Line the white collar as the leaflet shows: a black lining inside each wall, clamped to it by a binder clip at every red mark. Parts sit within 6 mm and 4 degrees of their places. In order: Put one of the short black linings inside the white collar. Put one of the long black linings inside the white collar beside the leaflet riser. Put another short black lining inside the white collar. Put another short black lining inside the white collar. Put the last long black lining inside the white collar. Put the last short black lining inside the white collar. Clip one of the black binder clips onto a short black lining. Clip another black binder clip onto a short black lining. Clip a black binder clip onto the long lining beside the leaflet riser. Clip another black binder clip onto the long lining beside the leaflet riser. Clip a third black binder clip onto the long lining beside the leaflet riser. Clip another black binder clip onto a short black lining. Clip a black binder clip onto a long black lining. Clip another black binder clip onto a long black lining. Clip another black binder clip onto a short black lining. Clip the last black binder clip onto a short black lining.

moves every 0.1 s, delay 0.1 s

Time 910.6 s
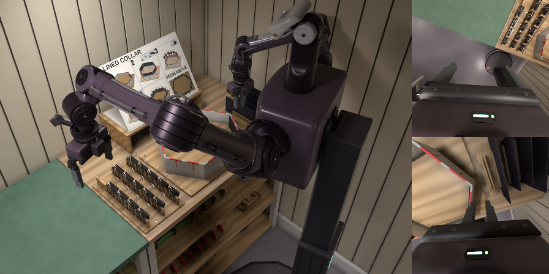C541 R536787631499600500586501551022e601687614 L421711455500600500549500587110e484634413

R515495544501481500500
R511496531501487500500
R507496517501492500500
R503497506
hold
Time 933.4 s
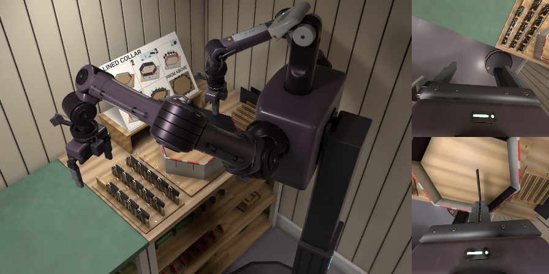C541 R506776597500600501543499590002e576682616 L421712456500600500549500587110e485635414

R463502447499492500500e441489480
R463501448500492501500e446495477
R464502448500493501500e449502473
R465502450500493500500
R472501460500494500500
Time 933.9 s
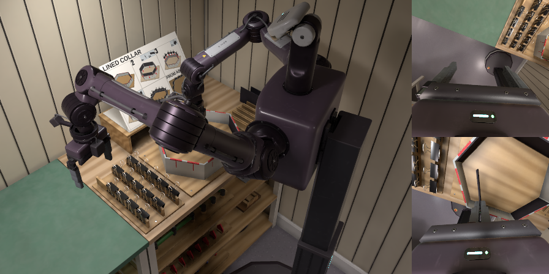C541 R484778568501600500530500596002e546680605 L421712455500600500549500587110e485635413

R482500474500496501500
R493500488
hold
R502499501
hold
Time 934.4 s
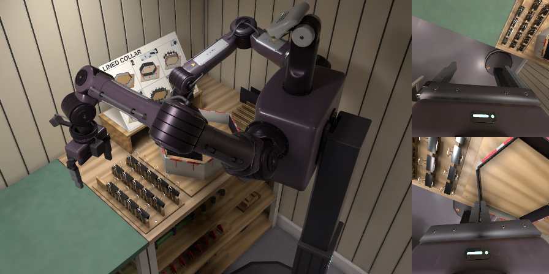C541 R477778558500600500525500597002e534681596 L421712455500600500549500587110e485635413

R501501500
R501512500
R501523500
R502529501
R502530501
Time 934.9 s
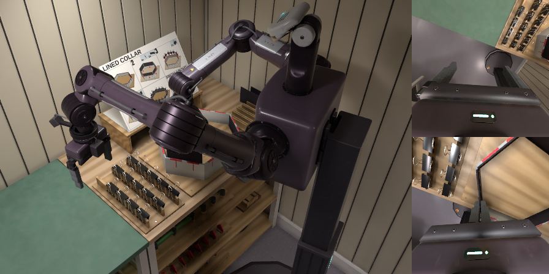C541 R477785558500600500525500597002e533684596 L421712455500600500549500587110e485635413

R502526500
R502520500
R501516500
R501514500
R502513499
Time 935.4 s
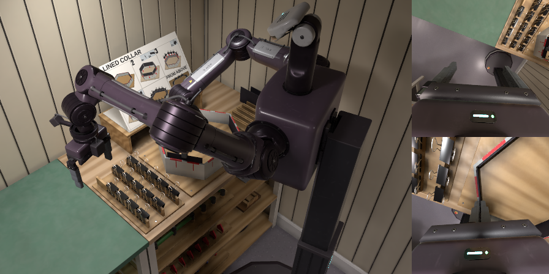C541 R477798558500600501525499597002e531692594 L421712455500600500549500587110e485635413

R502513499
R501508499
hold
hold
R501499500499500500520
hold
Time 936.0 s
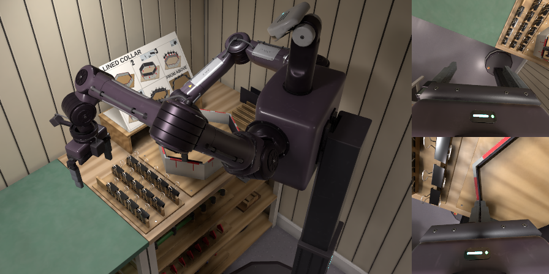C541 R477802558500600501525499597002e530695593 L421712455500600500549500587110e485635413

hold
hold
hold
hold
R502497501
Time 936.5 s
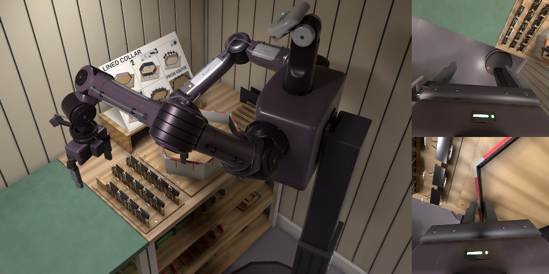C541 R477802558501600500525500597022e530695593 L421712455500600500549500587110e485635413

R503486502
R506473505e505484507
R514471517500502500500e516480516 Le497499504
R523476530500504500500e527483524 Le497499504
R532485541500506500500e536490528
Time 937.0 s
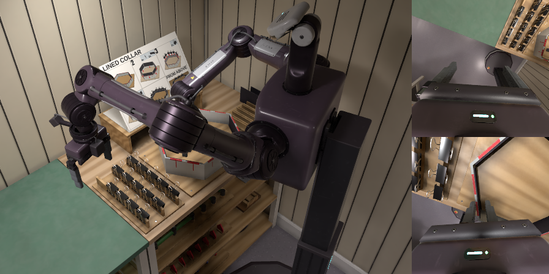C541 R479793561500600500526500597022e535689597 L421712455500600500549500587110e485635413

R537493548500506500500e543493529
R538498550500506500500e544493525
R538498549500507500500
R537498549500507500500
R538498549500507500500
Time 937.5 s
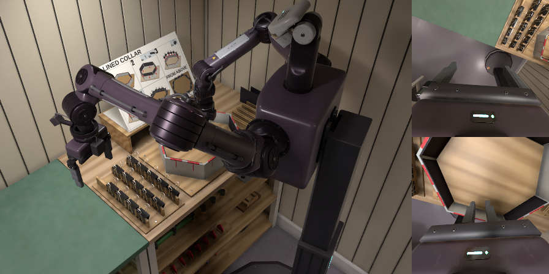C541 R499788586500600500537500593022e559684612 L421711456500600500549500587110e485634413

R538498549500507499500
R538498549500506499500
R537497549500506500500
R538498549500507500500
R538498549501507500500
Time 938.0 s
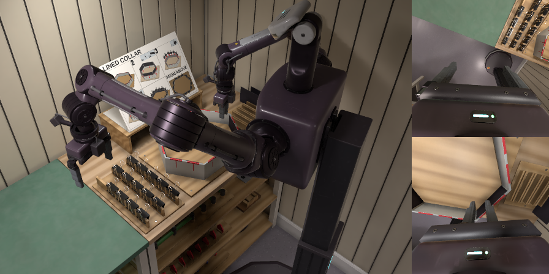C541 R519787614500600499549501587022e586684616 L421712456500600500549500587110e485634413

R537498548501507500500
R536498548500507500500
R537497548500506500500
R537497548501506500500
R537498548501507499500
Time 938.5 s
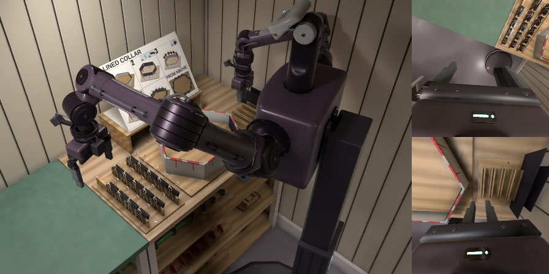C541 R540787641500600499560501580022e602686614 L421711456500600500549500587110e484634413

R537498547500507499500
R534497545500506500500
R526497534501505500500
R517498522501503500500
R508498510
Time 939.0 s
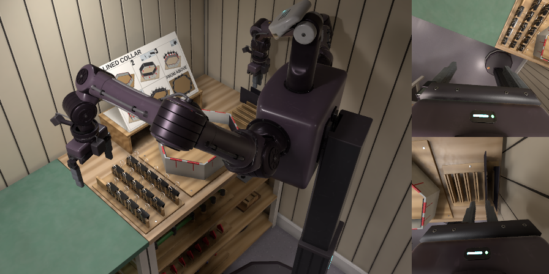C541 R559786666500600499569501573022e604687614 L421711456500600500549500587110e484634413

R503498502
hold
hold
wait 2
R500499498
R500499497
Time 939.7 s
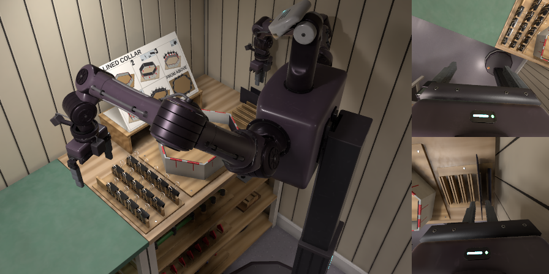C541 R561786669500600500569500572022e603687614 L421711456500600500549500587110e484634413

R500499497
hold
hold
R501511498
R501524498
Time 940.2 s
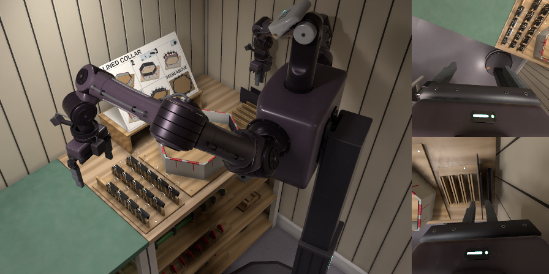C541 R561786668500600500569500572022e603687614 L421711456500600500549500587110e484634413

R500529499
R499529499
R500527498
R501522498501500500478
R501511498
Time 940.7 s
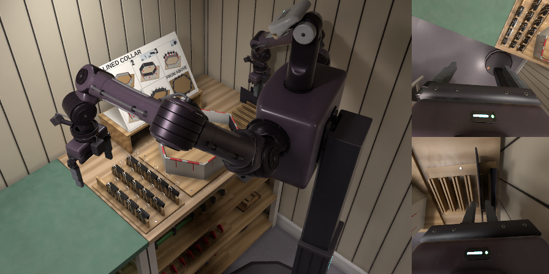C541 R561803668500600500569500572022e596692615 L421711456500600500549500587110e484634413

hold
R501498499
hold
hold
R500496499
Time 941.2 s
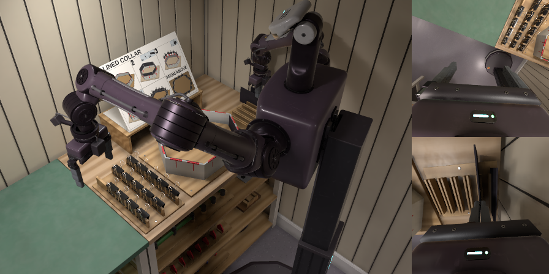C541 R561805668500600500570500572002e596693615 L421711456500600500549500587110e485634413

R500483499
R500468498
R501456498
R501449497499501500500
R497449490499504500500
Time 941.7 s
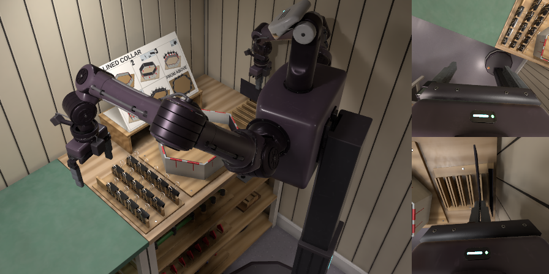C541 R561789668500600501570500572002e601689614 L421711456500600500549500587110e485634413

R492455481500508500500
R485471465500516499500
R478487450499523499500
R474497444499526500500
R473501442500526500500
